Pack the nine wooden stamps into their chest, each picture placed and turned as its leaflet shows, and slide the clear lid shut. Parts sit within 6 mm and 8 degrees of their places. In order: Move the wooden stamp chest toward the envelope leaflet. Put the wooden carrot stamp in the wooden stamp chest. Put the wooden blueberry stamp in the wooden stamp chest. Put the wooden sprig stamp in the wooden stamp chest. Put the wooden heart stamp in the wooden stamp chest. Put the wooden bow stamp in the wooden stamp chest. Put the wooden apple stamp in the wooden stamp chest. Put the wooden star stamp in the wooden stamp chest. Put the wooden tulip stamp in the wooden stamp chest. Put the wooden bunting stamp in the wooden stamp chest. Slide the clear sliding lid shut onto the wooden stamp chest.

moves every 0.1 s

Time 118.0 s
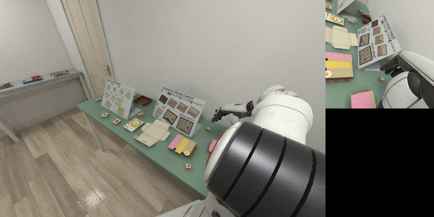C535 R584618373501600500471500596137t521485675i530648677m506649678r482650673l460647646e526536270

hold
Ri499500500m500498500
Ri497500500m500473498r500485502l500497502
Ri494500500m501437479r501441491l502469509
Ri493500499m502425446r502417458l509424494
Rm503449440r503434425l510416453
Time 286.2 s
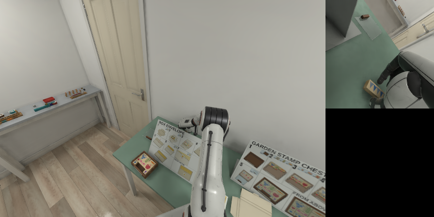C535 R548705446512597522412500548024t521535677i522598678m509562606r486557594l469556585e548578342

hold
Rl501499500
Rt500504500i500496500
R500498500t500506500i500494500
Ri500494500
Rt500505500i500494500
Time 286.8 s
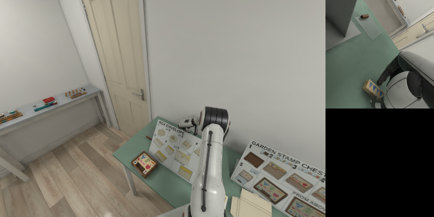C535 R548705447512597522412500548017t521540677i522593678m509562606r486557594l470555585e548578342

Rt500505500i500494500
Rt500505500i500493500
Rt500505500i501493500
Rt500503499i501496499m500500499r500500499
Rt500507498i501493497m500500496r500500497l500501497
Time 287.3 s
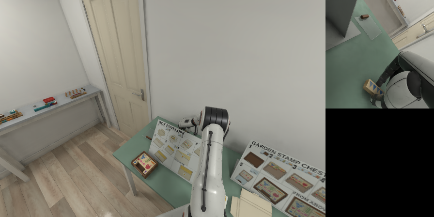C535 R548704447512597522412500548010t521543677i522587679m509562605r486557594l470555585e548578342

R500499499t501511497i501489496m500499495r500500496l501500496
Ri501490497m500500495r500500496l501501496
Rm500500495r500500496l501501496
Rt501510497m500500496r500500496l501501496
R499497499m500500496r500501496l500501497
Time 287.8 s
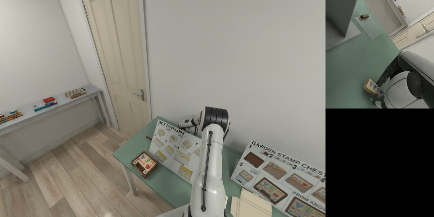C535 R548704447512597522412500548009t521544677i522587678m509562598r486557587l470557578e548578342

R497489500500501501500m500500496r500501496l500501497
R494478502500502502500m500500496r500501496l500501497
R485467508500506505500m500500496r499501496l500501497
R475459515499510508500m500500496l500501497
R466456519499512511500m500501496r499502498l500501498
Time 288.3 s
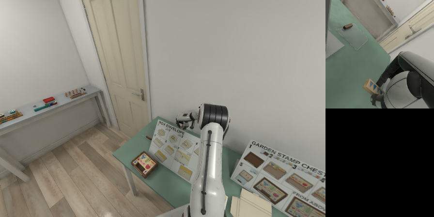C535 R539689452505598520419492558009t521544676i522587678m510563591r486558581l469559573e545572340

R458455522500515512500
R453458522500517512500
R448461520501517512500r500502499
R444466518503518510500
R441473514504518507500
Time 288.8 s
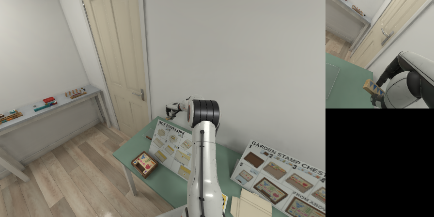C535 R511669463491597522445477581010t521544676i522587678m510564589r486561580l469559572e534565335

R436478508504519504500
R436483502504520501500
R447489495504517499500
R459494490503514499500
R465497487502513499500
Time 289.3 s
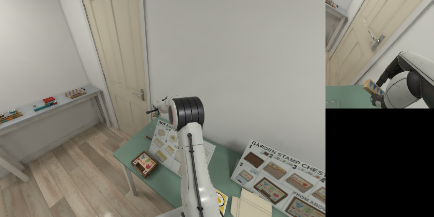C535 R484662463496596528472472592010t522544676i522587678m510564589r486561580l469559572e517558328

R462500477502515498500
R457504462501518497500
R459509449500520497500
R468514442498520497500
R475518438496519498500
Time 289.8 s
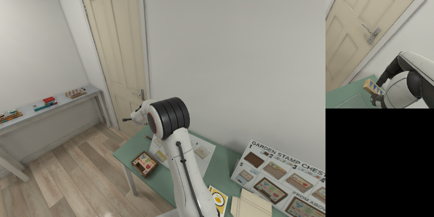C535 R464665442508595529504471595010t522544676i522587678m510564589r486561580l469559572e502553317

R481519437494518498500
R487520437492517498500
R491521436491517498500
R496522435490518499500
R499523436489518499500
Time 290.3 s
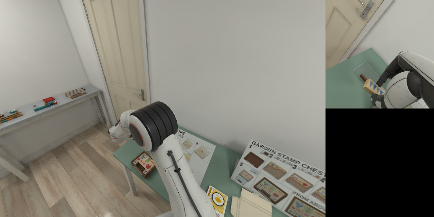C535 R457678404517598512540482590010t522544676i522587678m510564589r486561580l469559572e493552308

R501523438488517499500
R502524438487517499500
R504524441488516499500
R505522447489514499500
R505518459490511499500
